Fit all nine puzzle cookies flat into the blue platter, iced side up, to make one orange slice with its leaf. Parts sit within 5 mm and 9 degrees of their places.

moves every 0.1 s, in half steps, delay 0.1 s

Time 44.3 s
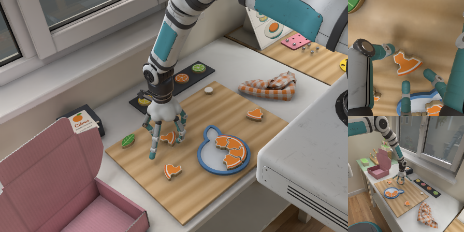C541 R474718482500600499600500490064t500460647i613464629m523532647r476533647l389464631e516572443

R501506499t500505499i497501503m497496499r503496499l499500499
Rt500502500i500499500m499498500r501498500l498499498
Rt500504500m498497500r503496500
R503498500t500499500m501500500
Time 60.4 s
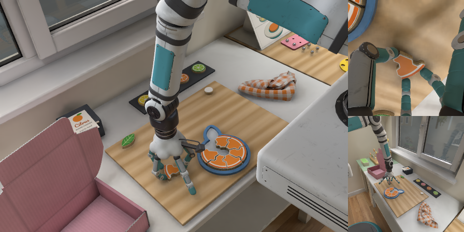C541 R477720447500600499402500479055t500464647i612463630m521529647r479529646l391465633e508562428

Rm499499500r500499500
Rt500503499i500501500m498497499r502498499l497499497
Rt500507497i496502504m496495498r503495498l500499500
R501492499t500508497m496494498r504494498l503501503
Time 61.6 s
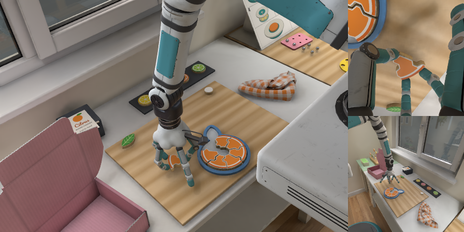C541 R484711452500600500400500498051t500467646i598469641m519527646r480527646l400468640e515553432

R590492560500570500500i494502503l504501502
R585498555500568500500i495501502l504502502
R574502547501558499500l504502502
R553508534501542499500
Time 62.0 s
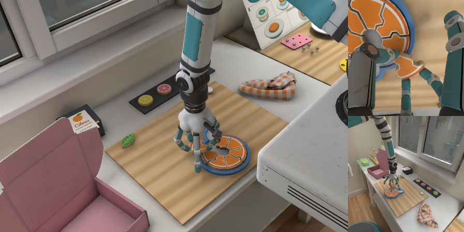C541 R502711464500600499411500546051t500467646i590471644m520527646r480527646l406469643e525551442

R533512520500526500500t500507498l504501502
R516508509
R507502501
R501500499501500499500
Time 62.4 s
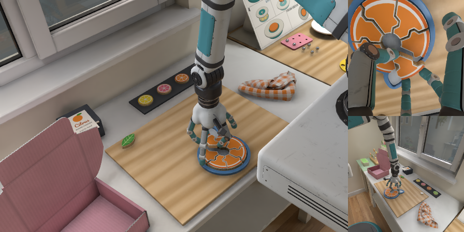C541 R508713468500600499420500560051t500467646i589471645m520527646r480527646l410471645e528553445

hold
hold
R503500500500502500500
R501506499t500505498m498496498r502496498
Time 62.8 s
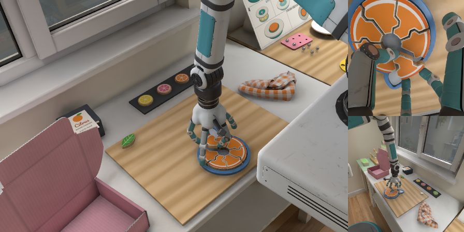C541 R508713468500600500421500561051t500467646i589471645m520527646r480527646l410471645e527553445

R501512499m498496499r501497499
R501514499t500504499i502500500m499497499l499500499
R503512500t500504499i503499499l497499499
R503510500t500503499i504499498r501498500l496499498
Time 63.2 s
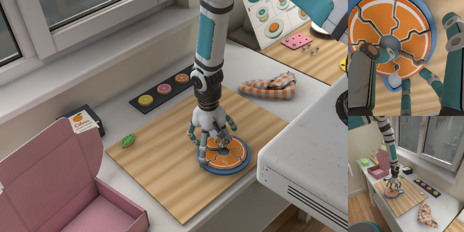C541 R508716468501600500421501561052t500466646i591470644m520527646r480527646l410471645e527556446

R503506500i504499498l495499498
Ri504499498m499498499l496499498
Ri504499498l496499498
Ri503499498l497499498
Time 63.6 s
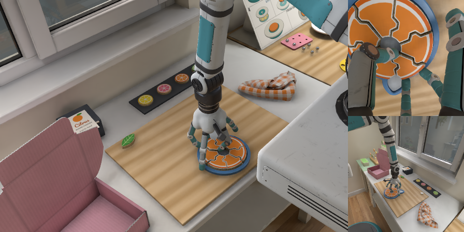C541 R508717468501600500421501561052t500466646i596469642m520527646r480528646l404469642e526557446

Rt500502499r501498499l499499499
Rt500501500i499500500m500499500r500499500l501500500
R500500500500502503500t500499500i498501501m500501500r500501500l502501501
Rr499501500
R503498500500500500500t500499500m501501500r499501500
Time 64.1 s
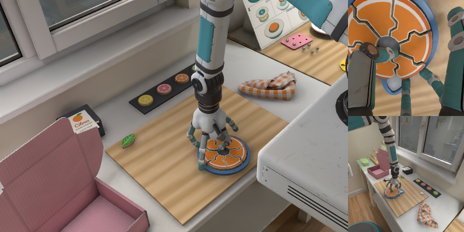C541 R508717468499600500421500562054t500464646i596469642m520528646r480528647l404469642e527557446

Rt500499500m501501500r499501500
Rt500498500m502502500r498502500
R501494499t500498500i506498496r498502500l493498496
R501490499t500498500i510496493l489496493
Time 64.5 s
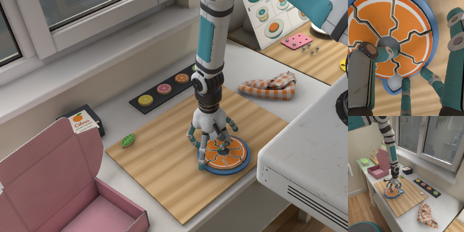C541 R508717468500600500421500562058t500463646i596469641m522530646r478530647l404469642e527556446

R503480500i511496492m501501500r499501500l488496491
R500474500i509497493l491497492
R490476502i507498495l496498496
R472482507500498500500l492497493
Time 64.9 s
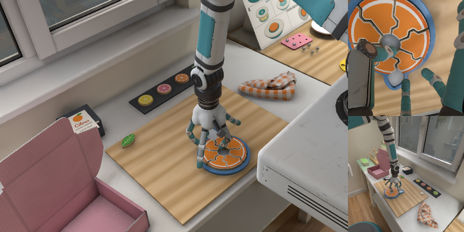C541 R507712468500600500421500562061t500462647i608465633m523531646r477531647l394466635e527553444

R445490512500494500500i504499497
R420494518500494500500i503499498l493498494
R397494521500494500500
R385494526500494500500l499500499
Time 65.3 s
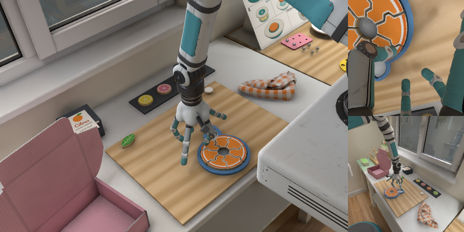C541 R490711472500600500419500558061t500462647i613463629m523531646r477531647l387463629e521556441

R379498526500494500500
R379500526499496501500i502499498
R379500526500496503500
R382500526i502499498
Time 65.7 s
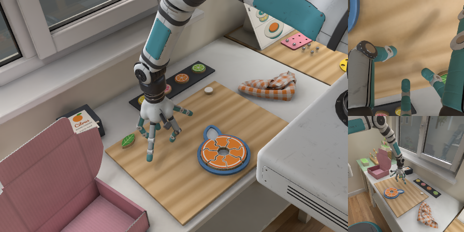C541 R463711478501600499417501555061t500462647i612463630m523531646r477531647l387464629e513569438

R393502523
R409504521
R435506516
R462508511
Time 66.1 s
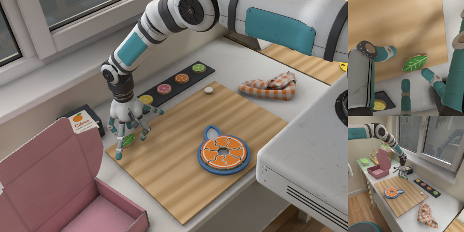C541 R443713482501600500417501555061t500462647i613463629m523531646r477531647l387464629e508586435

R483504503
R497500500
hold
R503498500500498500500
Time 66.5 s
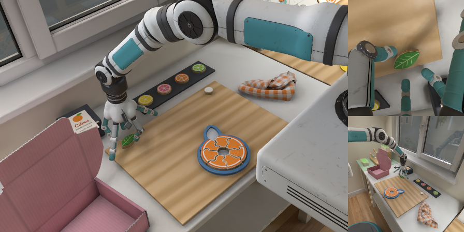C541 R441714482500600500417500555061t500462647i613463629m523531646r477531647l387464629e507589435

hold
hold
R503510500t500501500m499499500r501499500
R504520501t500505500m497496500r503496500
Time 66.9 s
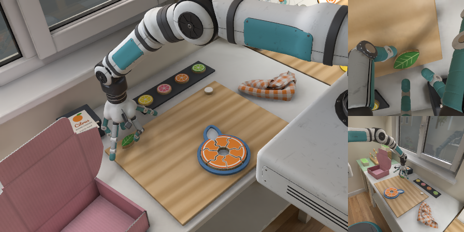C541 R440714482500600500416500554061t500462646i613463629m523531646r477531647l387464629e507591435

R504526501t500508500m495493500r505493500
R503520500t500511500m494492500r507491500
R504514498t500511500m493491500r507491500
R503504500t500503499i499501501m498498499r502497499l501500501
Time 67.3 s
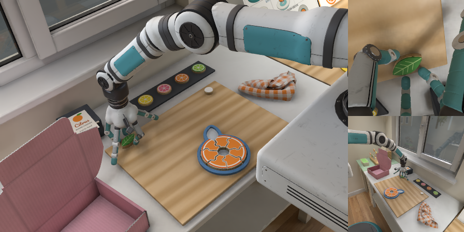C541 R441719483500600500416500554040t500473647i613463629m517523647r483523647l387464629e507596435

R503500500t500501500m499500500r501499500l500500499
Rt500502500m499498500r502498500
Rt500501500m499499500r501499500l500500499
Rt500505498i498500502m497496498r503496498l501500502
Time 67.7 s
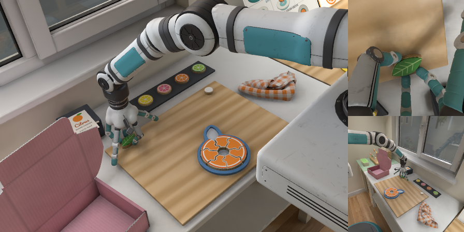C541 R441720483500600500416500554035t500475647i612464630m515521647r485521647l388464629e507596435

R503492500t500499500i501499499m499498500r500499500l499500500
R503484500t500502500m499499500r501498500
R503474500t500505498i499500501m498497499r503496498l503501503
R504466498t500509496i495502505m496494497r505494497l506502505
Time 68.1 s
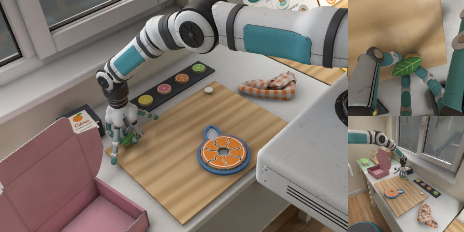C541 R441717483500600500416500554034t500475646i612463630m515521647r485520647l388464630e507593435

R516468498500498500500i493503507
R533476500500492500500i493503506m496494497r504494497l506502505
R562484501500482500500i493502506l506502505
R588488500500476500500i495501504l506502505
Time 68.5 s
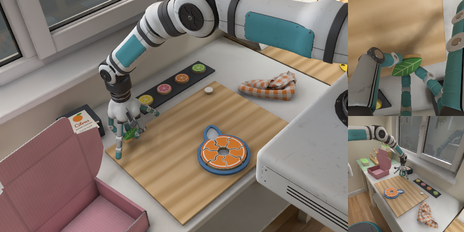C541 R447712483500600500413500549032t500476646i603467638m514520646r486520646l395466636e509582436

R610488500500470500500i497501502l506502504
R624490499500466500500l506502504
R630492499500466500500
R630496499499466499500i501500499l506502503
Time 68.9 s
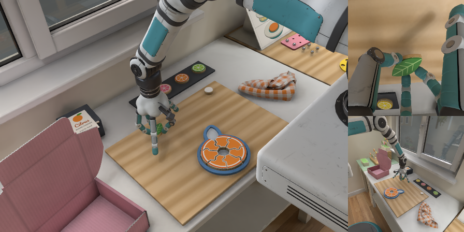C541 R473711483499600500404499526032t500476646i598468642m514520646r486519646l402468641e517565441

R629498500499468499500
R627500499499470499500
R615500498500474500500l505501502
R598504498500478500500
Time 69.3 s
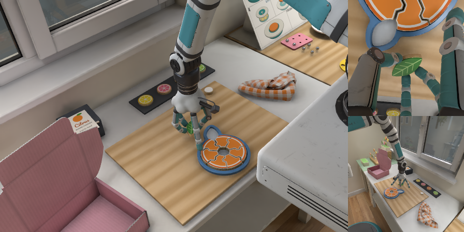C541 R499711482499600500400499504032t500476646i595469643m514520646r486519646l407470643e528556447

R569508499501484499500
R544510500500492497500
R521506498
R507502498
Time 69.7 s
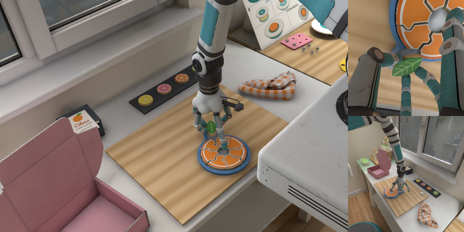C541 R510713482500600500400500496032t500476646i595469643m514520646r486519646l410471644e533556450

hold
hold
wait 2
R501502501501496501500t500506498m497495498r503495498
R501506501501494501500t500505498m497496498
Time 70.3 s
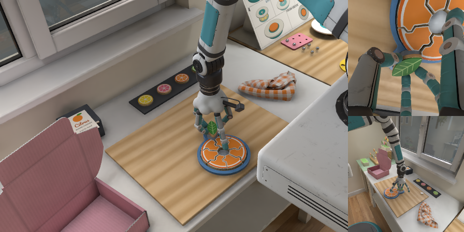C541 R510713482500600500400500496032t500476646i595469643m514520646r486519646l410471644e532556450

R501512501t500504498m498496498r502496498
R501514501t500504498i506498496m498497498l498500499
R501514499t500504499m498497499r502497499l497499499
R501512499t500504499i507497495m499498499l495499498
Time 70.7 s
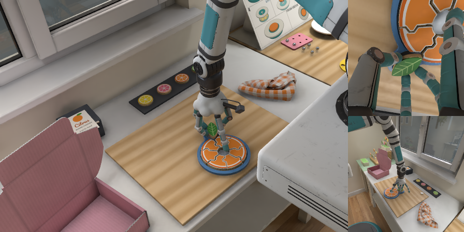C541 R510716483500600500400500494032t500476646i597469642m514520646r486519646l410471644e532559451

Rl495498498
Ri505498496l496499498
Rl497499498
hold
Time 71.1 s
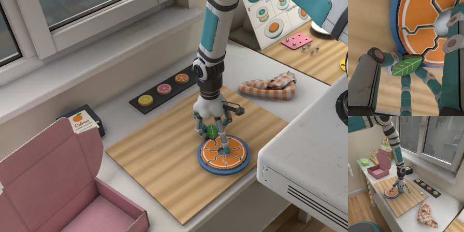C541 R510717483500600500400500494033t500476647i601467639m515520646r486520647l403469641e532560451

Rt500503499i503499498m499498499r501498499
R501500499t500501500i501500499m500499500r500499500l500500501
Rt500499500i499500500m500501500r500501500l501500501
Ri499500501
Rt500499500i498501502m501501500r499501500
